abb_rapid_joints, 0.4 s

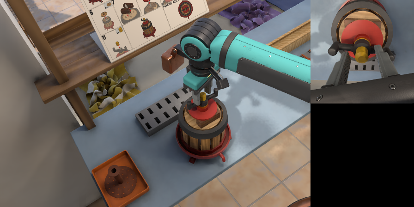R joints -35 2 85 0 93 9, 566 347 280, 0 0 -100, -44 90 0, 44. Camera 77 583 989, 59 -11 -80, -35 -93 -13
MoveAbsJ [-34.5,1.9,85.1,-0.1,93.0,8.6], vmax, fine, tool0;
g_MoveTo 43.9;

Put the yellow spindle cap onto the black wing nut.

MoveAbsJ [-34.5,2.1,83.1,-0.1,94.7,8.6], vmax, fine, tool0;
